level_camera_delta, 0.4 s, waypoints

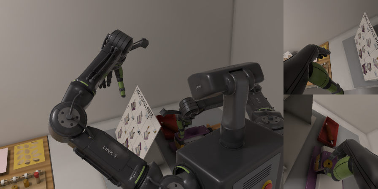R 123 769 1116, -1 100 0, -5 0 100, 11, tips 15 28 124, 15 63 126, 7 45 63, -10 43 56, -22 42 51. L -132 443 949, 0 100 0, 57 0 -82, 96, tips 15 12 123, 21 -106 124, 4 -106 125, -13 -107 122, -28 -104 102. Base. Camera 912, -3 45 89, 100 8 0

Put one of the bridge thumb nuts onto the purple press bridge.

R499499500500489500514t501488500i500513500m500499505r500498504l501498502 L499500500 B500500500
